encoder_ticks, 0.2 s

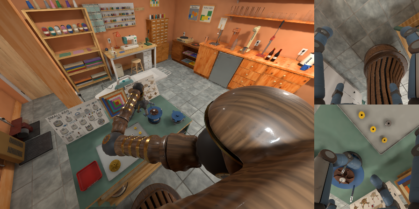R joints -43 59 86 96 -60 -97 -57, 682 -302 1038, -1 0 -100, 99 11 -1, 36, tips 0 -31 165, 140 0 162, 0 25 162, -144 0 159. L joints 2 -48 51 122 35 -87 150, 49 563 866, 0 0 -100, 97 23 0, 195, tips 0 110 179, 110 0 179, 0 -110 179, -110 0 179. Torso joints 545. Base. Head -36 46. Camera 98 -45 1791, 56 -41 -72, -59 -81 0
1561,2723,3029,3139,1369,948,1405,36,0,-31,165,140,0,162,0,25,162,-144,0,159,2067,1499,2626,3431,2451,1063,3755,195,0,110,179,110,0,179,0,-110,179,-110,0,179,545,0,0,2048,1638,2570

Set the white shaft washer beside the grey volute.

1587,2723,3021,3134,1369,950,1378,35,0,-29,162,146,0,157,0,25,163,-146,0,157,2067,1499,2626,3431,2451,1063,3755,195,0,110,179,110,0,179,0,-110,179,-110,0,179,545,0,0,2048,1638,2570
